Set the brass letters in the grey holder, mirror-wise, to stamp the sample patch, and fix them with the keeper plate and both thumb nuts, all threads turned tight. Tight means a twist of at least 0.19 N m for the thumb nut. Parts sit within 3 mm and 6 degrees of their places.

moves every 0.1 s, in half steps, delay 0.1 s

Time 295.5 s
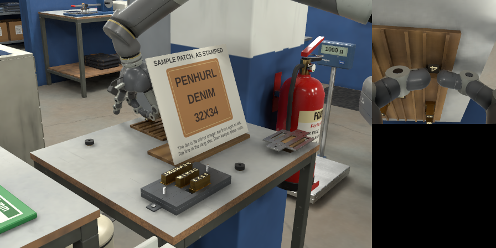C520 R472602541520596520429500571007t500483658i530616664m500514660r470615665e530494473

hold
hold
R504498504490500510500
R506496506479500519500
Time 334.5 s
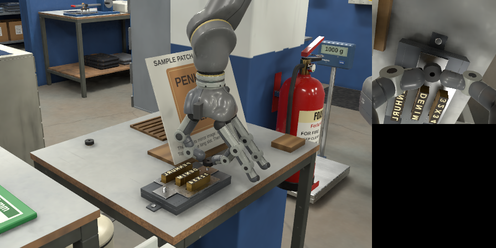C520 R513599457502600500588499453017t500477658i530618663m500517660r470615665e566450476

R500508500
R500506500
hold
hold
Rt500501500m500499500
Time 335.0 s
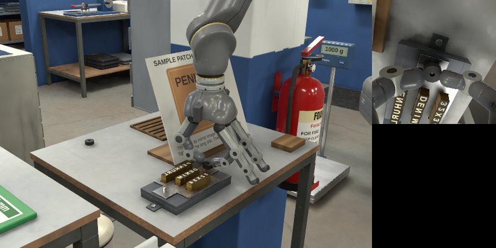C520 R513600457502600500588499453017t500477658i530618663m500517660r470615665e565450476

Rt500501500i500501500m500499500
Rt500498500m500502500
Rt500497500m500503500
Rt500495500m500505500
Rt500497500i500502499m500505500r500502498
Rt500499500i500504497r500506495
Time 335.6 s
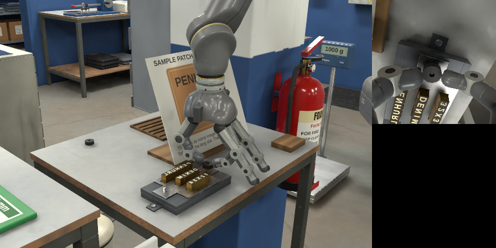C520 R513601457502600500588499453024t500474658i530618662m500521660r470615665e565450476

R500500500t500501500i500504496r500508494
R500496500i500504497r500507495
R500488500i500504496r500504497
R502486498498504498500
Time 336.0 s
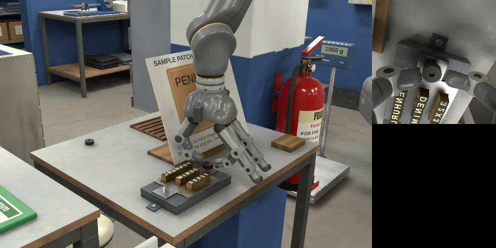C520 R513600457502600500588499453026t500474658i530622660m500523660r470624658e566450476

R504492496496514494500r500501499
R506496494494520492500
R506498494492522492500r500501499
R506498494492522492500
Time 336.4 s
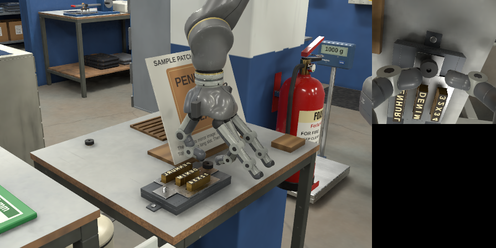C520 R514598455506600496582493443026t500474658i530624657m500523660r470624658e567450478

R508500494494522490500
R504504496496518492500
R502508498
R506510504
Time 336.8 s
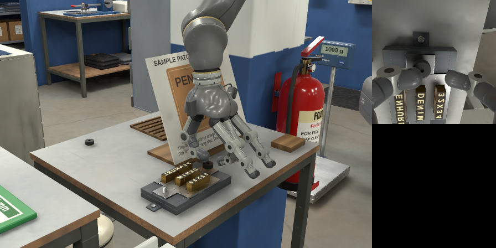C520 R515598454510599491572486432026t500474658i530625657m500523660r470625657e566452480

R512506510
R520506509
R524506501
R524504491
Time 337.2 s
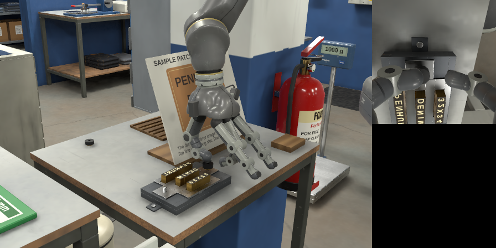C520 R517599455510599491572487432025t500475657i530625657m500523660r470625657e567452480

R519504481t500498502
R511504476
R501504474t500498502
R491506476t500498502
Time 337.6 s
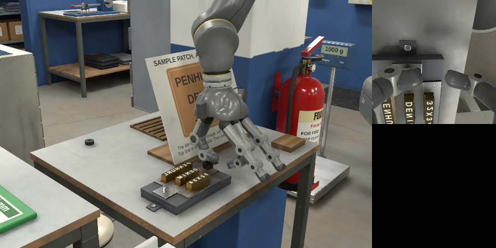C520 R521599452510599491572487432026t500474657i530625657m500523660r470625657e567450478

R481506481
R476504489t500498503
R474504501
R476504511t500497503
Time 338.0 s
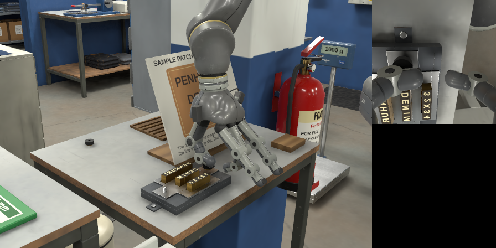C520 R517599449510599491572487432024t500476657i530625657m500523660r470625657e564452477

R483504519
R491504524t500495503
R501506526
R511506524t500494504
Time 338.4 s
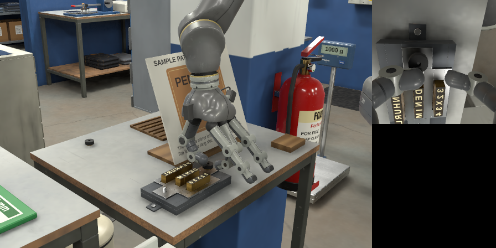C520 R514599453510599491572487432024t500476657i530625657m500523660r470625657e565453479

R521506517
R526506509t500494504
R528506499
R526506491
